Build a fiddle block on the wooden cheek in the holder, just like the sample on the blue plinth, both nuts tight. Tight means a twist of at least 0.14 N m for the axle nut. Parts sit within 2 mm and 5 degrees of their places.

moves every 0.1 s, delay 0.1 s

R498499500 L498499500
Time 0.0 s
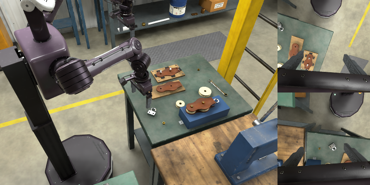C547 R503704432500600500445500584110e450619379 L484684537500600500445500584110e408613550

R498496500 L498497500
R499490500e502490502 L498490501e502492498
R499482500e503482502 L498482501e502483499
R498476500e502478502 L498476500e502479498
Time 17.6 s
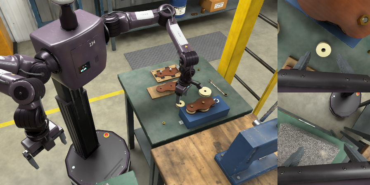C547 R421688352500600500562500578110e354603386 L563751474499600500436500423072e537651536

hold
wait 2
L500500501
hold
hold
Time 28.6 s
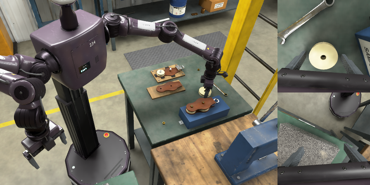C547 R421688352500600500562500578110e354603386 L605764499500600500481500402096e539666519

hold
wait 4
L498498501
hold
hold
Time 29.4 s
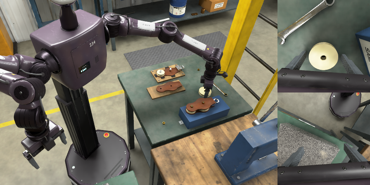C547 R421688352500600500562500578110e354603386 L605764499500600500481500402096e539667519

hold
L498499501500500500460
L498499501500500500460
L497499500500500500460
hold
L498499501
L498499501500500500460
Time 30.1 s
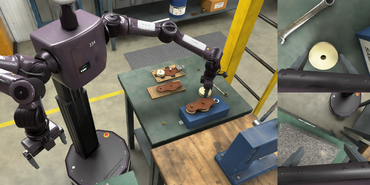C547 R421688352500600500562500578110e354603386 L605764499500600500481500402076e539667519

L498499501500500500490
L498499501500500500490
L498493501500500500490
L498482500
L495470503
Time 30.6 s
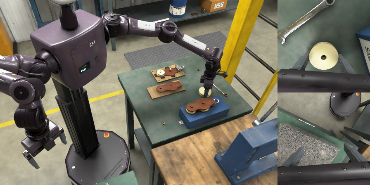C547 R421688352500600500562500578110e354603386 L605763500500600500481500402075e539666519

L490461508
L481463518
L470473528
L463484535
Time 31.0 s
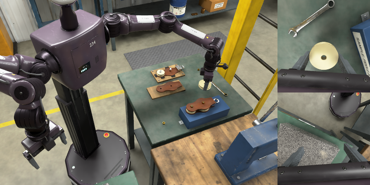C547 R421688352500600500562500578110e354603386 L601749503500600500481500402075e537658534

L460493538
L460498538
L460499538
L460499538
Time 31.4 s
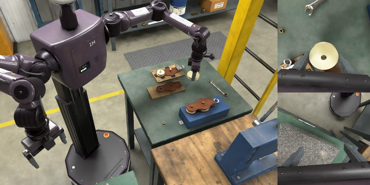C547 R421688352500600500562500578110e354603386 L584745519501600500481500402075e525655558

L460499538
L461500536
Re501500499 L465500533e466498525
L470501528
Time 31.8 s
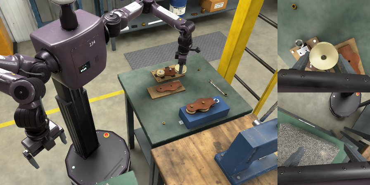C547 R421688352500600500562500578110e355602386 L567745536500600500481500402075e509652574

L476503522
L482505517
L489507510
L494506505
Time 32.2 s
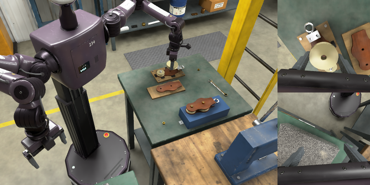C547 R421688352500600500562500578110e355602385 L556747546500600500481500402075e497651581

hold
L499500500
hold
hold
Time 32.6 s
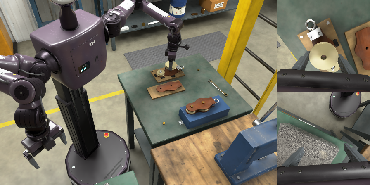C547 R421688352500600500562500578110e355602385 L555749547500600500481500402075e496651581

hold
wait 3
L499502499
L499506500
L499507500
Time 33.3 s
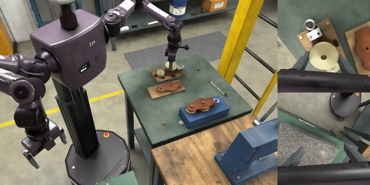C547 R421688352500600500562500578110e355603386 L555750547500600500481500402075e497651581

L499508500
L499508500
L499506500
L499505500
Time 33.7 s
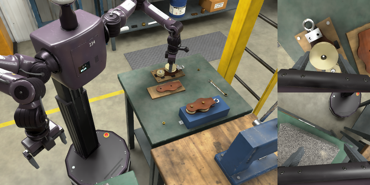C547 R421688352500600500562500578110e355603386 L555753547500600500481500402075e498651580

L499505500
L498506500
L498507500
L499508500
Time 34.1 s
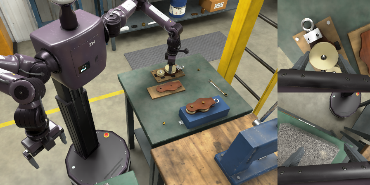C547 R421688352500600500562500578110e355603386 L555756547500600500481500402075e499651580

L499508500
L499505500
L499502500
hold
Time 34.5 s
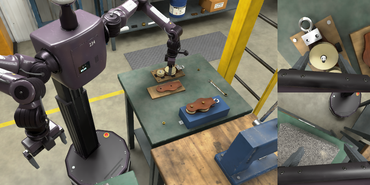C547 R421688352500600500562500578110e355603386 L555760547500600500481500402075e501651579

hold
hold
L499500500500500500515
hold
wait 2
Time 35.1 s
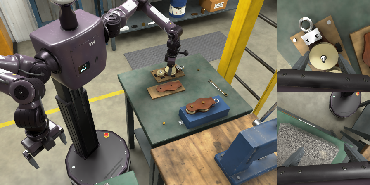C547 R421688352500600500562500578110e355603385 L555760547500600500481500402082e501651579

hold
hold
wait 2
L499488500500500500486
L498476498500498500500
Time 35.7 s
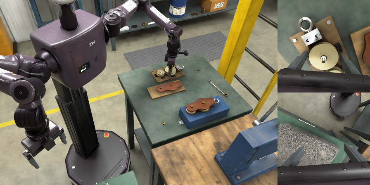C547 R421688352500600500562500578110e355603386 L555759547500600500481500402090e501651579

L493471485500492500500e492502506
L488473470500487500500
L484482458500484500500
L481492450500483500500
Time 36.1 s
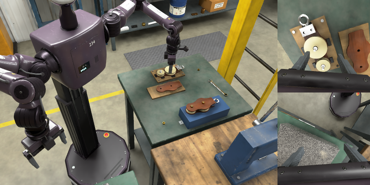C547 R421688352500600500562500578110e355603386 L552748538500600500496500400076e498651580

L482497449500483500500
L482499453500483501500
L484500460500485500500
L487500467500488500500
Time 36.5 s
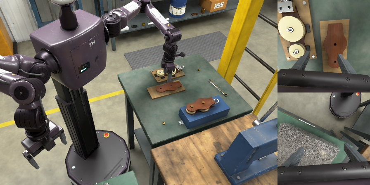C547 R421688352500600500562500578110e355602385 L545747516500600500521500402076e507652575

L489501475500491500500
L492502482499494500500
L496502491499497500500
hold
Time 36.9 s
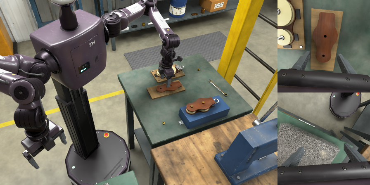C547 R421688352500600500562500578110e355603386 L541748505500600500533500406076e514653570

hold
L499499501
hold
hold
L499509500
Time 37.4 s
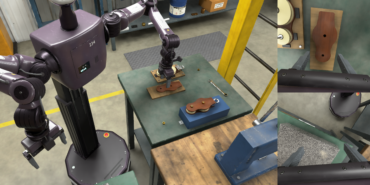C547 R421688352500600500562500578110e355603386 L541748505500600500533500406076e515654569

L499519501
L499523501
L499523500
L499519501
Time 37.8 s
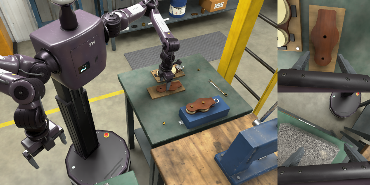C547 R421688352500600500562500578110e355603386 L541755505500600500533500406076e517654568

L499513501
L498506501500500500500
hold
hold
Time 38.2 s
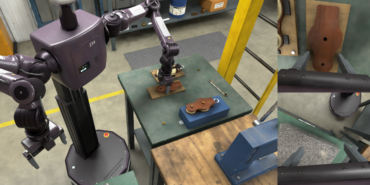C547 R421688352500600500562500578110e355603386 L541761505500600500533500406076e518656566

hold
L500500500500500500460
L500500500500500500460
L499499500500500500460
hold
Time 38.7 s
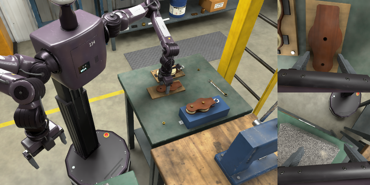C547 R421688352500600500562500578110e355603386 L541761505500600500533500406076e518656566

L499499501
L499500501500500500460
L499500501500500500490
L499500501500500500490
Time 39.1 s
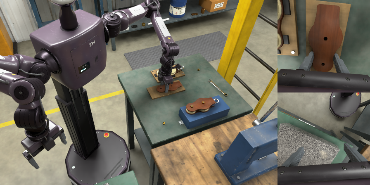C547 R421688352500600500562500578110e355603386 L541761505500600500533500406053e518656566

L499498500500500500490
L499488500
L500477503
L500470514
L501469526
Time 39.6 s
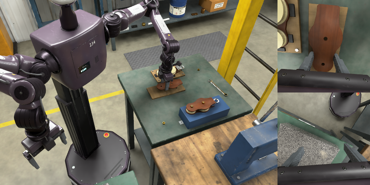C547 R421688352500600500562500578110e355603386 L541754506500600500533500406053e517655568

Re502499499 L502478541500499500500e467496526
L504489550e463499525
L504497550500499500500
L504500546
